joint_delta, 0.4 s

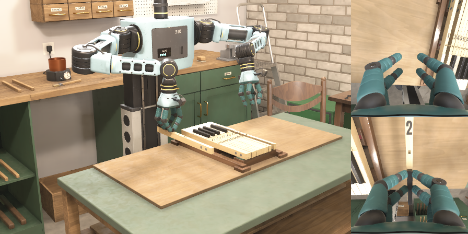R joints 76 63 -88 119 -101 85 -34, 408 -238 131, 0 -1 -100, 0 -100 1, 4, tips 18 -9 130, 19 11 131, -19 11 130, -19 -9 130. L joints 75 67 -87 131 -116 72 -13, 425 195 153, 31 -11 -95, 15 -98 16, 30, tips 19 23 131, 19 -23 131, -19 -23 131, -19 23 131. Torso joints 766. Base. Camera 1696 -1213 652, -76 59 -29, 62 78 -2

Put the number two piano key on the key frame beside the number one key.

R513251491414485538661496t500525485i500461471m500465476r500535475 L500504500503499500499500t500500500i500500500m500500501r500500500 B500500500
